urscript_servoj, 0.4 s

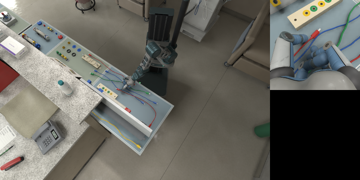R joints -43 93 38 128 12 -27 151, 431 -286 820, 28 -63 -73, -86 17 -47, 16, tips 0 -39 158, -17 0 125, 0 -4 145, 23 0 96. Torso joints 580. Base. Camera 1086 -28 2247, -40 -9 -91, -15 99 -3
servoj([-0.7461, 1.6177, 0.6582, 2.2330, 0.2165, -0.4756, 2.6408])
rq_move(230)
set_thumb([0.000, -0.039, 0.158])
set_index([-0.017, 0.000, 0.125])
set_middle([0.000, -0.004, 0.145])
set_ring([0.023, 0.000, 0.096])
set_torso([0.580])
set_base([0.000, 0.000, 0.0000])

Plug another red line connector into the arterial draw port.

servoj([-0.7382, 1.7096, 0.6115, 2.3162, 0.0817, -0.5379, 2.4490])
rq_move(253)
set_index([-0.020, 0.000, 0.121])
set_middle([0.000, -0.008, 0.142])
set_ring([0.023, 0.000, 0.099])
set_base([0.000, 0.000, 0.0001])
